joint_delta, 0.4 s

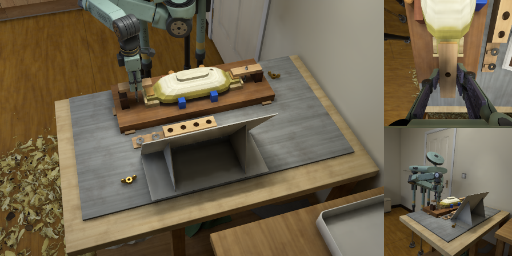R joints 107 108 -66 120 -62 100 -70, 499 -245 154, 0 0 -100, 100 0 0, 35. Torso joints 578. Base. Camera 1520 -328 1120, -60 18 -78, 28 96 1

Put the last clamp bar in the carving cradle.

R501493491508490493502491
